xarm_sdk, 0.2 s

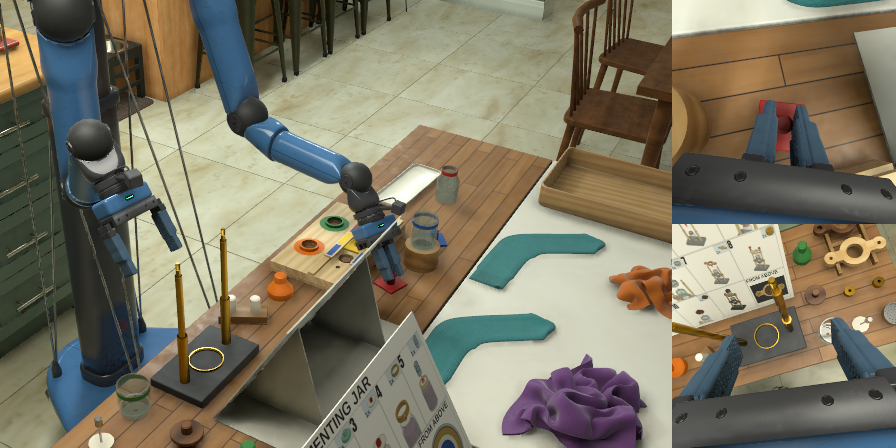R 404 -395 275, 60 -8 -80, -13 -99 0, 94. L 649 105 33, 58 -23 -78, -36 -93 0, 19. Base. Camera 1251 -1352 1133, -39 75 -53, 88 48 4
right.set_servo_cartesian([403.9, -395.0, 275.3, 179.7, -37.2, -7.5])
right.set_gripper_position(850)
left.set_servo_cartesian([648.7, 104.6, 33.4, -179.9, -38.6, -21.3])
left.set_gripper_position(169)
base.move(0.0, 0.0, 0.0)

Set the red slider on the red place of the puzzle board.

right.set_servo_cartesian([404.0, -395.0, 275.3, 179.7, -37.2, -7.5])
left.set_servo_cartesian([648.9, 104.6, 33.1, -179.9, -38.7, -21.3])
left.set_gripper_position(116)
base.move(0.1, 0.1, 0.0)
